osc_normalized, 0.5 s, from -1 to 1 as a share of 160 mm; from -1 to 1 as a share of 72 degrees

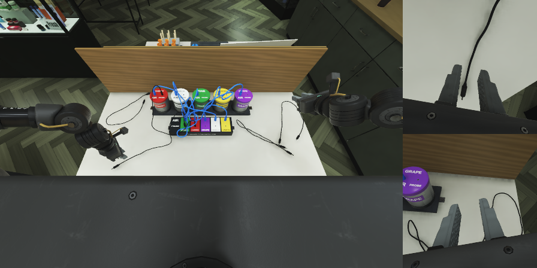R 516 -419 267, 80 0 -60, 19 -95 26, 28. L 326 386 72, 1 1 -100, -82 -57 -1, 24. Base. Head 0 63. Camera 113 0 705, 46 0 -89, 0 -100 0

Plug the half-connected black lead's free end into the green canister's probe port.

[0.000, 0.000, 0.000, 0.000, 0.000, 0.000, 0.50, -0.161, 0.216, -0.140, 0.172, 0.126, 0.034, 0.55, 0.000, 0.000, 0.000, 0.000, 0.000]
